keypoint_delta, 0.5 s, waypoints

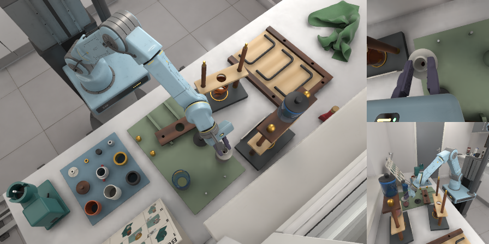R 86 936 237, 43 70 -57, -80 0 -60, 26. Base. Camera 1055, -5 93 35, 100 5 0

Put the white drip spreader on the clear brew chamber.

R499501500511500508490500492 B500500500
